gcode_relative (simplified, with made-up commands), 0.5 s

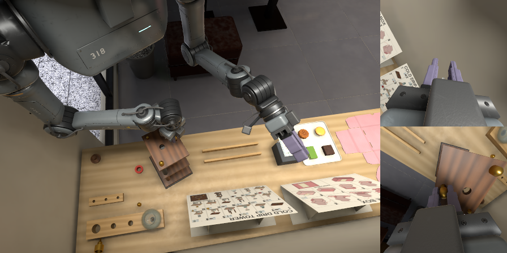R 223 24 351, 1 0 -100, 26 -96 0, 19. L 570 212 605, 96 -7 -28, 13 -76 63, 26. Base. Camera 524 -138 1164, -33 27 -90, 62 78 0

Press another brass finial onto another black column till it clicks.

T1 G91 G1 X-0.1 Y1.8 Z-12.3 A0.0 B0.0 C0.0 S9.1
